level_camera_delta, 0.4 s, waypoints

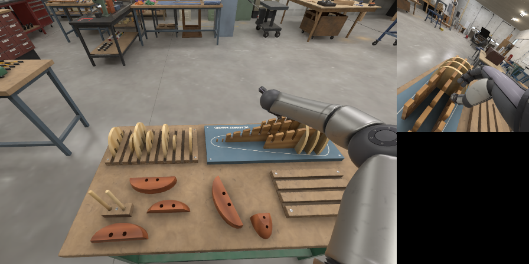R 361 442 510, 19 92 35, 98 -21 3, 26, tips 13 20 104, 20 59 105, 5 59 105, -8 34 55. Base. Camera 649, 0 72 69, 100 0 0

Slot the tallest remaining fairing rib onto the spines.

R321500495497500501499t500500500i500500500m500500500r500500500
